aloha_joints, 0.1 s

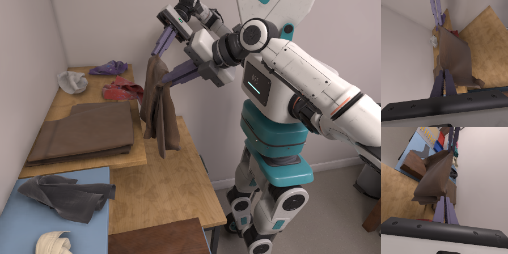R joints 132 56 -95 112 -69 53 -46, 487 -87 1317, 55 63 -55, 68 4 73, 5. L joints 138 65 -97 116 -69 58 -45, 475 153 1320, 62 -56 -55, -68 -3 -73, 6. Torso joints 403. Base. Camera 546 756 1575, -18 -81 -55, -98 20 3
[2.407, 1.140, -1.698, 2.022, -1.208, 1.014, -0.791, 0.05, 2.311, 0.975, -1.657, 1.955, -1.197, 0.924, -0.805, 0.04, 0.403, 0.000, 0.000, 0.000]

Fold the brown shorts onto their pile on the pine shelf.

[2.435, 1.124, -1.672, 1.975, -1.235, 0.996, -0.835, 0.03, 2.343, 0.958, -1.637, 1.917, -1.228, 0.901, -0.832, 0.00, 0.403, 0.000, 0.000, 0.000]
